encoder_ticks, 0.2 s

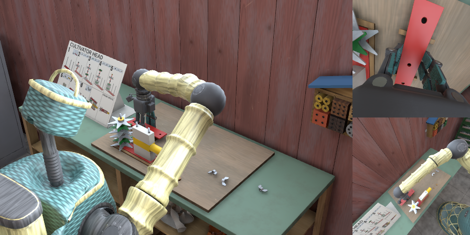R joints 119 3 66 87 -58 -73 -13, 700 216 45, -1 0 -100, 100 -9 -1, 48. Torso joints 473. Camera -588 -949 1194, 67 52 -54, 60 -80 -3
3406,2083,2800,3037,1393,1222,1905,48,473

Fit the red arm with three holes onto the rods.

3436,2091,2822,3029,1418,1186,1896,38,473
